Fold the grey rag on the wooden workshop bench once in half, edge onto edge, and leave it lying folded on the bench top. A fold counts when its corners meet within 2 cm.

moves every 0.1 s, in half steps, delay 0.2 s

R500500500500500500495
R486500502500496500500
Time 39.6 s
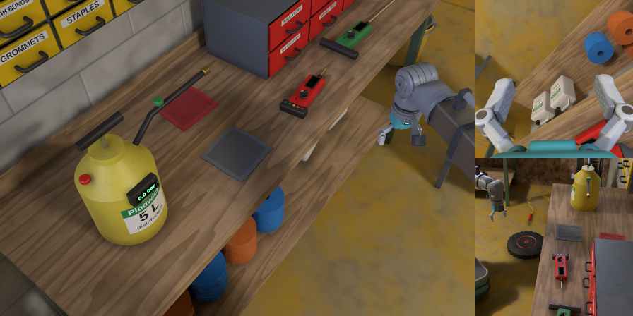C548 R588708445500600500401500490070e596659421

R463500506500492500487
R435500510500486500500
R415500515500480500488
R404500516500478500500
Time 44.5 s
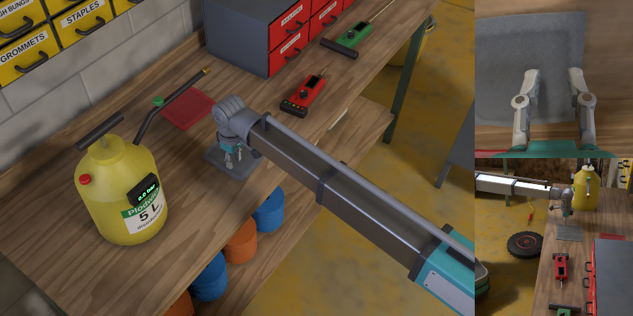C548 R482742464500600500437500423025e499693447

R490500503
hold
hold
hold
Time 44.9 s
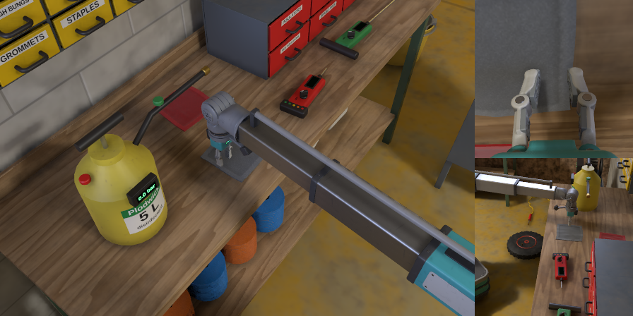C548 R478742466500600500437500423025e495693449

hold
R500502500
hold
R500504500
R500504500
R500506500
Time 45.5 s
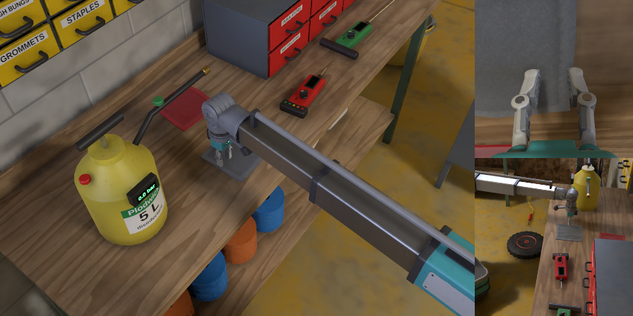C548 R478742466500600500437499423025e496694449

R500508500
R500508500
R500508500
R500508500
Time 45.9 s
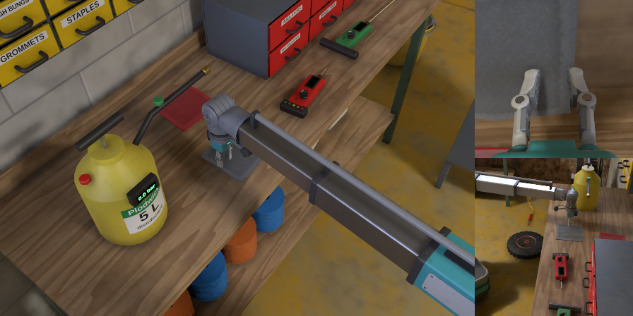C548 R478744466500600500437500423025e495695449

R500510500
R500510500
R500510500
R500508500
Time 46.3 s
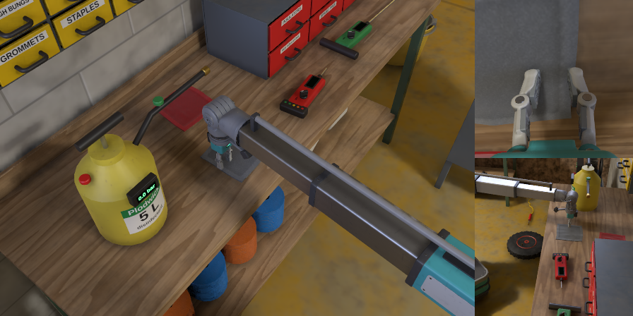C548 R478746466500600500437499423025e495697449

R500508500
R500500500
hold
hold
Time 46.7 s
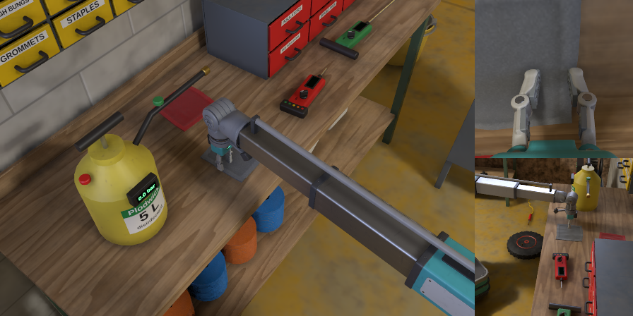C548 R478747466499600500437500423026e495699449

hold
hold
R500500500498500501492
R501500502498500501490
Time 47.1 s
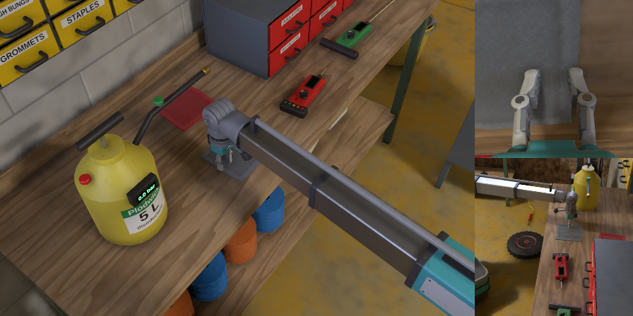C548 R478747466500600500437500423025e495698449

R501500502498500501490
R501500502497500503490
R500500503497500503492
R500500503496500501494
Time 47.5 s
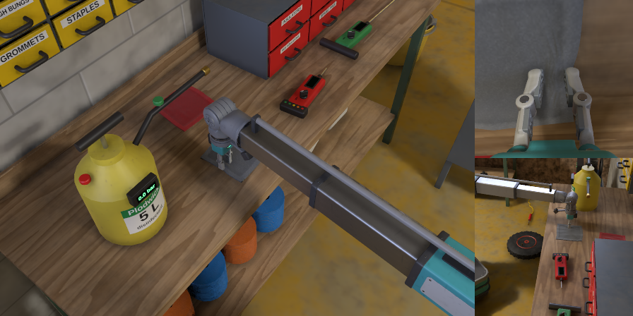C548 R478747466499600499437498423014e496698449

R501500502496500501500
R501500502497500503500
R503500503497500503500
R503500503495500504500
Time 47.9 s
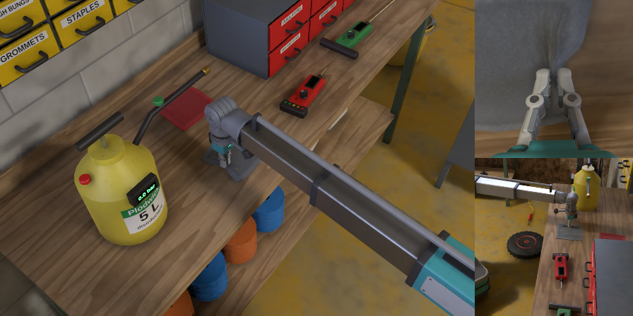C548 R478747466497600496437496423005e497698451

R503498503492500506500
R503498503488500510500
R503494503480500517500
R504488505474500522500
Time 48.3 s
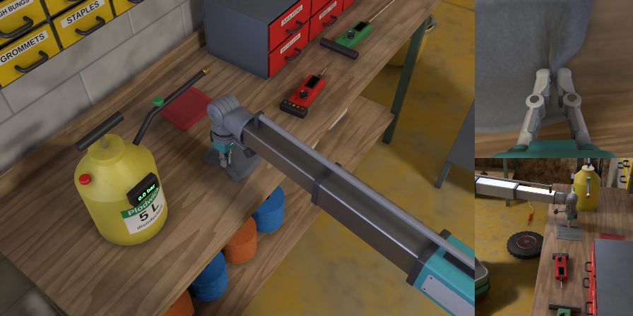C548 R479747467493599492437490423005e499698454

R505482506471500522500
R506478508471500522500
R509476511473500523500
R512472514471500525500
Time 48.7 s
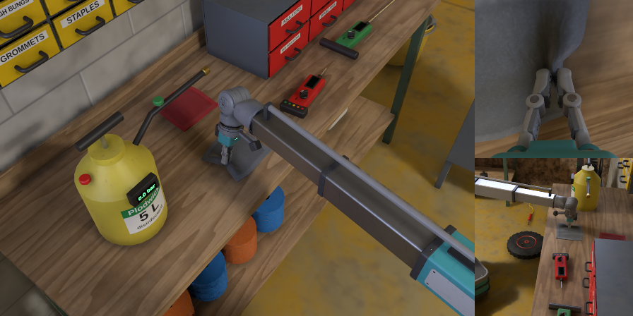C548 R479744468479594474440466427004e507698463

R516468518471500525500
R518466524474500522500
R523474527482500513500
R526488530491500505500
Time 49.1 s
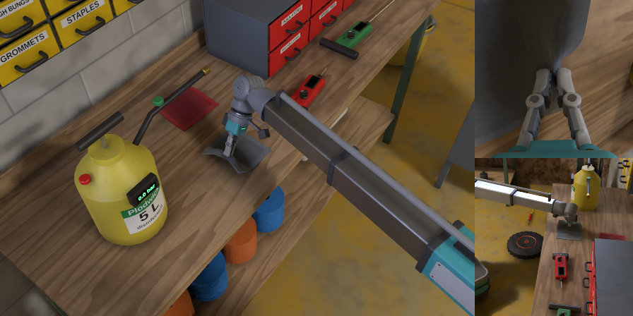C548 R482738472463581455449442437004e516698475

R527502532502500499500
R526512530509500492500
R525520529515500487500
R522524529518500484500
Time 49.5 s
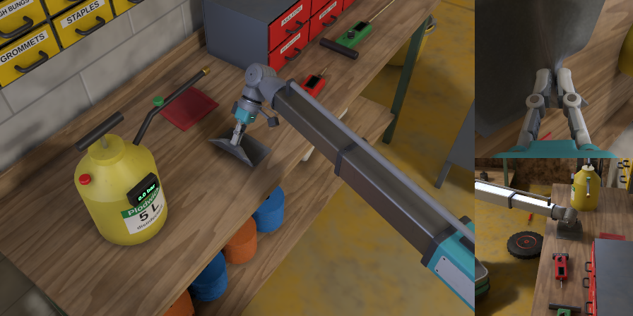C548 R488736478461578452450438440004e521698482

R518524524521500485500
R516522518523500483500
R513518512520500483500
R508514509518500484500
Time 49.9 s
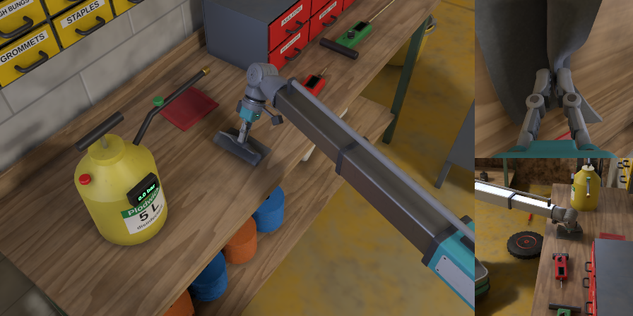C548 R492742484470588464444453432004e521698481

R502508506512500490500
R500502500
hold
hold
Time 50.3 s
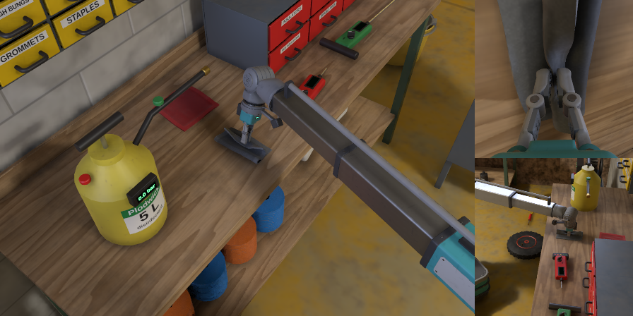C548 R494744486478594473440466428004e519698479

hold
R500500500500500500508
hold
hold
hold
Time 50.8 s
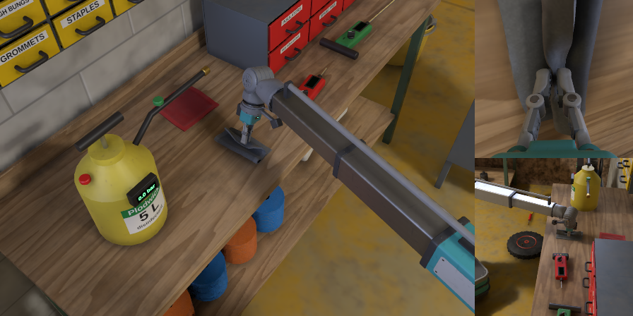C548 R494744486478594473440466428008e519698479

R501500502500500500504
R506498508498500501500
R514498517497498503505
R519494523492498506500
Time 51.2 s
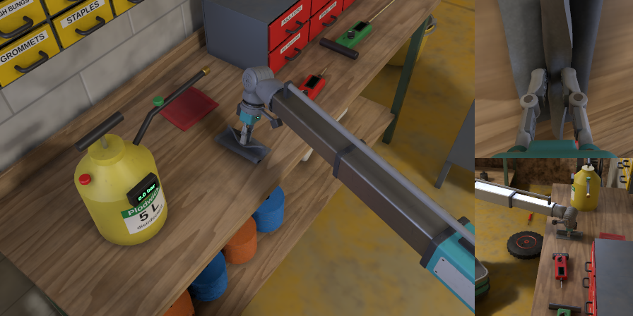C548 R494744486478594473440466428016e519698479

R521490524489500509500
R522486526485500513500
R519482523482500516500
R512488514488500510500
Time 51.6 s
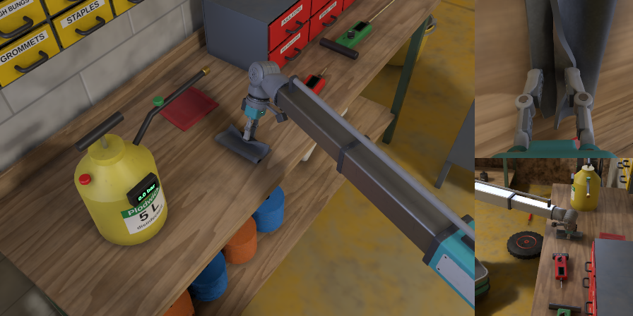C548 R498743491474591467443458430020e526698488

hold
R500498500
R500498500
hold
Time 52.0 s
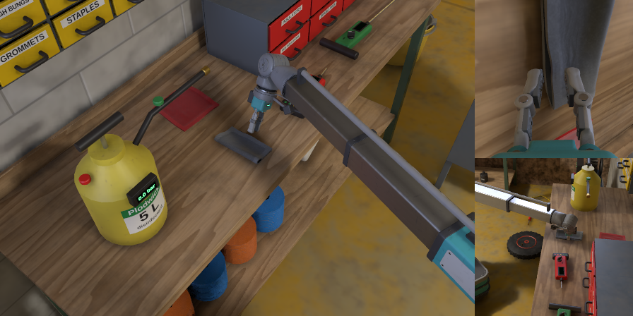C548 R500741493468586461446450433020e529698491

R499492498e500494500
R500478500e500480500
R500462500e501464502
R500450500e503456503
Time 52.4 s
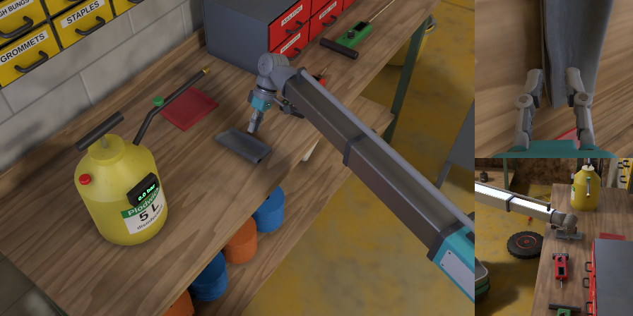C548 R500739493468586461446450433020e529696491

R500440500e504456505
R500444500e504456505
R500444500e501456502
R499444498e501456502
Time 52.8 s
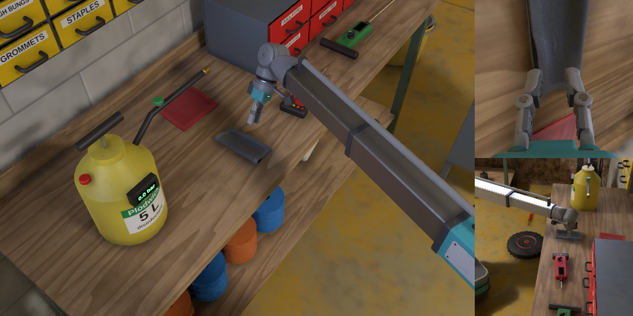C548 R500729494467586460446448434020e529686492

R500446500e503456500
R500450500e500456497
R500460500e498458494
hold
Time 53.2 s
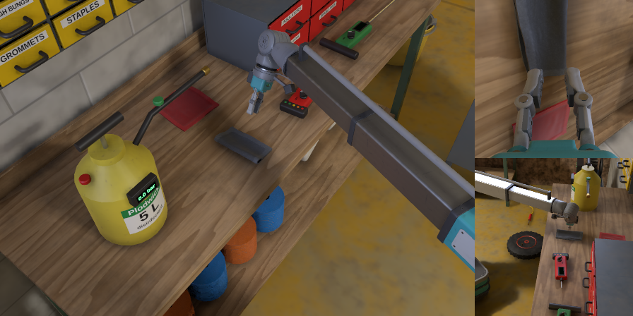C548 R500719494467586460446448434020e529676492

hold
R500502500
hold
hold
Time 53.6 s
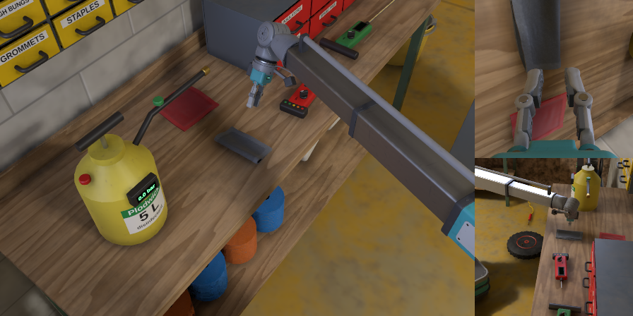C548 R500716494468586461446450433020e528673492

hold
hold
hold
hold
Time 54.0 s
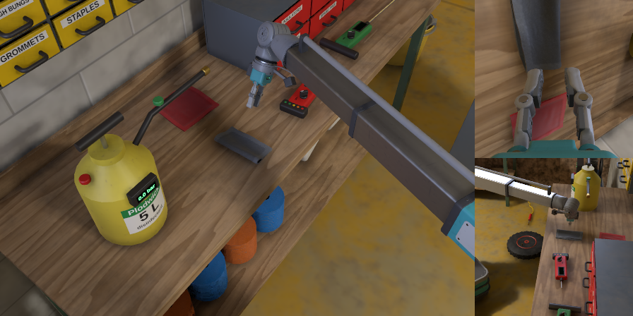C548 R500715494468586461446450433020e529673491

hold
hold
hold
hold
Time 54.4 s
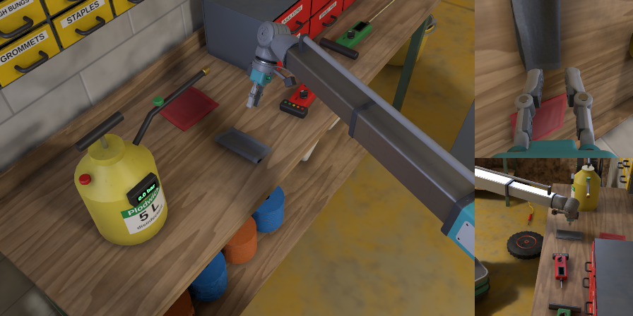C548 R500715494468586461446450433020e529673492

hold
hold
hold
hold
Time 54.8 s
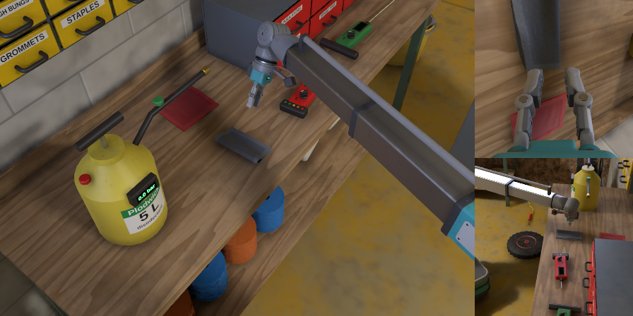C548 R500715494468586461446450433020e529673492

done
